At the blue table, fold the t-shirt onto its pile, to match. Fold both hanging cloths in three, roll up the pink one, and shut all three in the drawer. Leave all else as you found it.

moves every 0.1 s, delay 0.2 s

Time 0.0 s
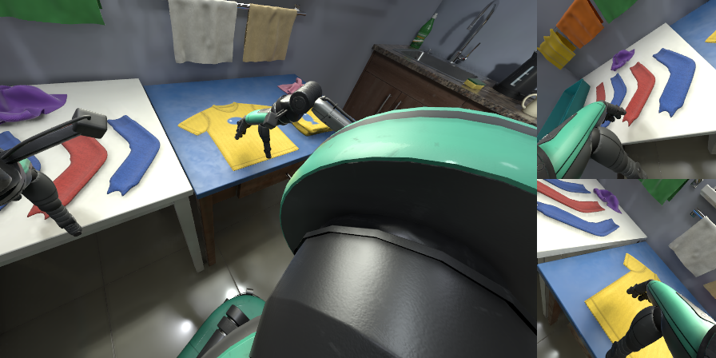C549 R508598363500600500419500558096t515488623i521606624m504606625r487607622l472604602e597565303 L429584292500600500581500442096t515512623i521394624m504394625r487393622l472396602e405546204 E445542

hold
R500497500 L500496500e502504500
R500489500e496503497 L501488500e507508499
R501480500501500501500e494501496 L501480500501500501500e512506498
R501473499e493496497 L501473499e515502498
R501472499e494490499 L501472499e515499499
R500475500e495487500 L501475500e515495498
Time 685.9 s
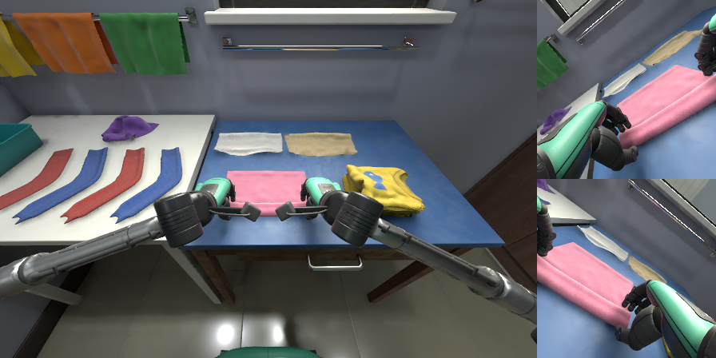C547 R526606324493598521500479598033t515523624i521571625m504571625r488571622l472573609e606581253 L476606324507598521500521402033t515477624i521429625m504429625r488429621l472427609e393573257 E500533

R500506499 L500506499
R500507499 L500508499
R500508500 L500508500
R500509500 L500509500
R500509500 L500508499
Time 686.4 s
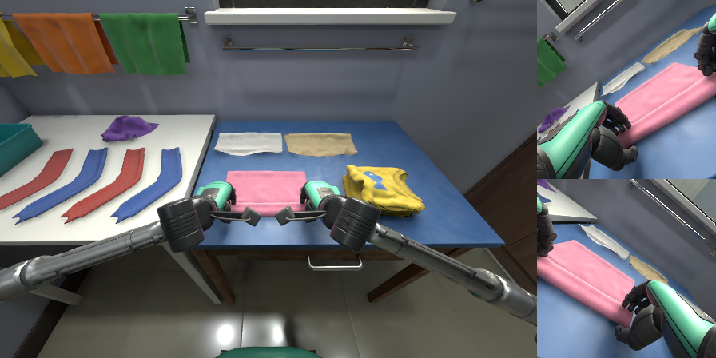C547 R526609324493598521500479598033t515523624i521571625m504571625r488571622l472573609e606581252 L476609324507598520500521402033t515477624i521429625m504429625r488429621l472427609e393573257 E500533

R500506499 L500505499
hold
Rm500500501
hold
Rt500499501
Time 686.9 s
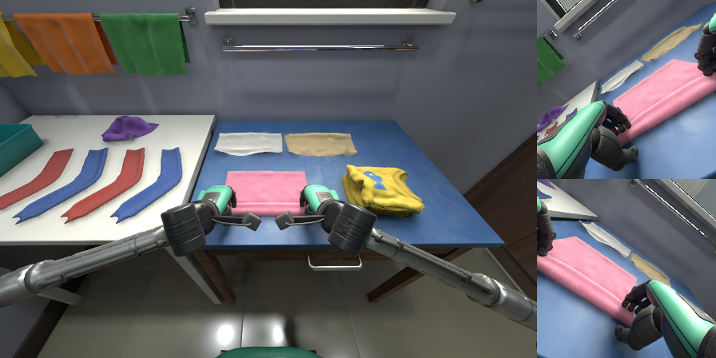C547 R526612324493597521500479598033t515523624i521571625m504571625r488571622l472573609e606582251 L476612324507598521500521402033t515477624i521429625m504429625r488429621l472427609e393574256 E500533

R500501501501500500500t500504501i500495500m500495500r500495500l500495500 L500502501501500500500t500495500i500506500m500506500r500505500l500505500
R500502501503500500500t500510500i500490500m500490500r500490500 L500502501504500500500t500490500i500510500m500511500r500510500
R500503502505500500500t501509498i500495499m500497499r500494500l500494500 L500503502505500500500t501491498i500505499m500502499r500505500l500505500
R500503502506500499500t502522493i500489497m500493498r500494500l500493500 L500503502506500500500t502479494i500511497m500506498r500505500l500506500
R500502502506500500500t504531486i499483494m500490496r500496500l500493500 L500502502506500500500t503469487i499517494m500509497r500504500l500507500
R500502502507500500500t503530486i499483494m500490497 L500502502507500500500t503471486i499517493m500509497
R501502502507500500500t503521489r500498500 L500502502506500500500t503478489i499515494m500508497r500503500
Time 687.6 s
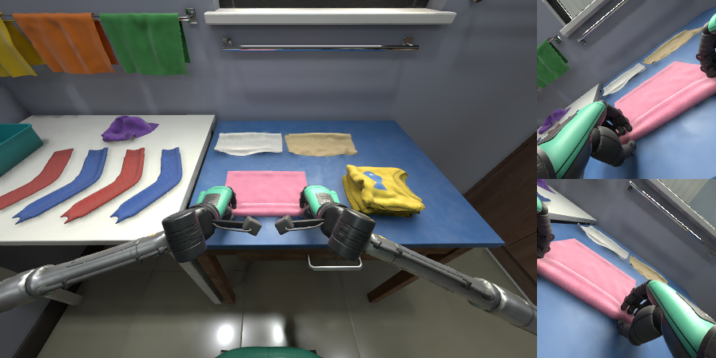C547 R526612325493596527500473596013t516535622i521563624m504564624r488563622l472566609e607582250 L476612325507596527500527404013t516464622i521438624m504436624r488437621l472433609e393575255 E500533

R501501502506500500500t503521489i500484494m500493498r500498500l500498500 L500502502505500500500t503480490m500507498l500502500
R500500503504500500500t502519491i500485495r500498500l500498500 L500501502504500500500t503482491i500515495r500502500
R500500503t502516493i499486496m501494499r500497500l500497500 L500501503t502485493i501514496l500503500
Rt501512495i499488496m501495499 Lt502488495i501512496m501505499r500502500
Rt500508497i499490497m500496499r500497500l501498500 Lt501491497i500510497m501504499
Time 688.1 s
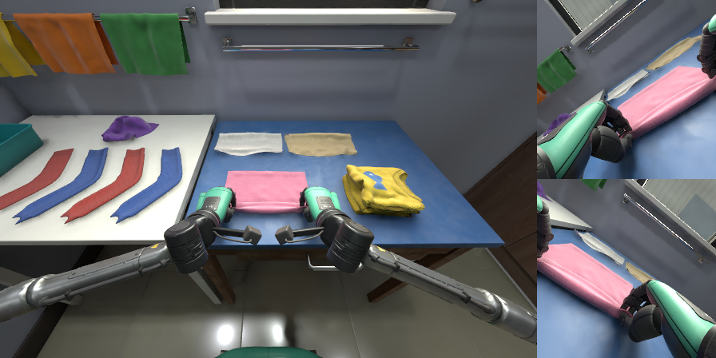C547 R526612326493593537500463593001t517544620i521560624m504559623r488559622l472561609e607583247 L476612326507593536500536407001t516456620i520440624m504440624r488442621l472439609e393576253 E500533

Rt500504499i500493498m500497499l501498500 Lt500495499i499508498m500503500r500502500l500501500
Rt499501501i500495499m500498500 Lt499499500i499506499m500502500l500501500
Rt499498501i500496499m500499500 Lt499501501i500505499m500501500l500502500
R500501501t499498501i500497499 Lt499502501i500504499r500502500
Rt499498501r500499500l500499500 Lt499503501i500503499
Rt500501500i500497499 Lt499500500i500503499
Rt501512495i499491497m500496499 Lt501488496i500509497m500504499
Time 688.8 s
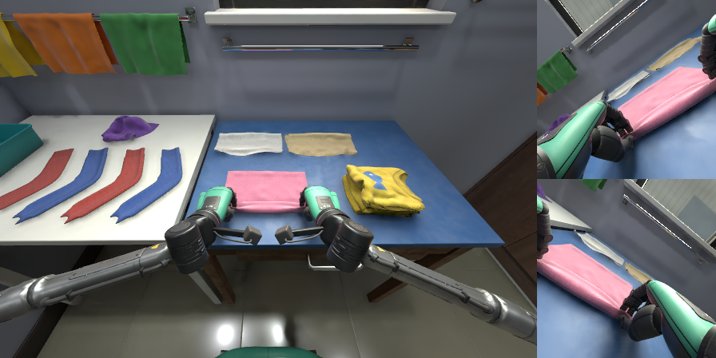C547 R526612327493592537500462593003t516541622i521559625m504558624r488555622l473557609e607583247 L476612327507592538500538407002t516459622i521441625m504441625r488445621l472443609e393576253 E500533

Rt503524488i499485494m500493497 Lt503476488i499515494m500507497
Rt504529484i499481492m501491496 Lt504471484i499518492m500509496
Lt504471484i499518492l500501500
Rt503528485
Rt503528485r500499500l500499500 Lr500501500
Rm500491496 Lt503471484i497519492m501509497l500501500
